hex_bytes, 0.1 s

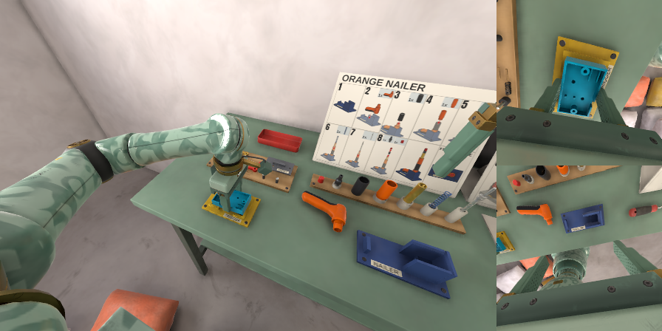R 321 169 154, 0 100 -1, 92 -1 -40, 110. L -44 414 306, 0 100 -1, -40 -1 -92, 58. Base. Head 24 43. Camera 449, 0 69 73, 100 0 0

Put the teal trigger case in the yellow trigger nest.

8008008008008008000007F88057F38008008008C3800800800800800
